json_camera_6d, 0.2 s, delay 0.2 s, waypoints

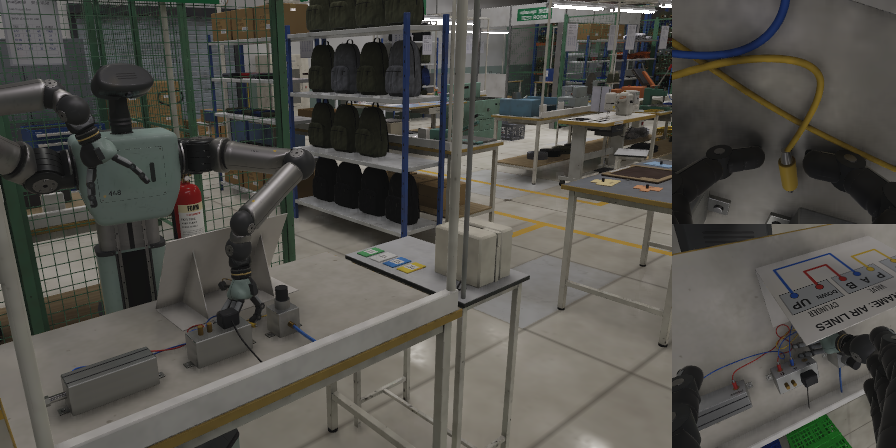R -597 -96 1505, 32 84 44, 81 -49 34, 126, tips 0 -75 145, 23 74 147, 0 74 147, -23 74 147. L -263 301 1616, 8 99 13, 63 -15 76, 26, tips 0 22 127, 23 -103 129, 0 -21 130, -23 -100 132. Base. Camera 754, -2 -96 -29
{"right": {"position": [-0.597, -0.096, 1.505], "rotation": [-0.496, -0.242, 0.834, 0.806, -0.486, 0.338], "gripper": 0.126, "thumb": [0.000, -0.075, 0.145], "index": [0.023, 0.074, 0.147], "middle": [0.000, 0.074, 0.147], "ring": [-0.023, 0.074, 0.147]}, "left": {"position": [-0.263, 0.301, 1.616], "rotation": [-0.773, -0.016, 0.634, 0.629, -0.149, 0.763], "gripper": 0.026, "thumb": [0.000, 0.022, 0.127], "index": [0.023, -0.103, 0.129], "middle": [0.000, -0.021, 0.130], "ring": [-0.023, -0.100, 0.132]}, "base": [0.000, 0.000, 0.000]}

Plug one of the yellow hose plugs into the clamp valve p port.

{"right": {"position": [-0.597, -0.095, 1.504], "rotation": [-0.496, -0.247, 0.833, 0.809, -0.481, 0.339], "gripper": 0.126, "thumb": [0.000, -0.075, 0.145], "index": [0.023, 0.074, 0.147], "middle": [0.000, 0.074, 0.147], "ring": [-0.023, 0.074, 0.147]}, "left": {"position": [-0.264, 0.304, 1.617], "rotation": [-0.773, -0.026, 0.634, 0.630, -0.145, 0.763], "gripper": 0.024, "thumb": [0.000, 0.021, 0.129], "index": [0.023, -0.102, 0.129], "middle": [0.000, -0.018, 0.130], "ring": [-0.023, -0.103, 0.129]}, "base": [0.000, -0.001, 0.000]}
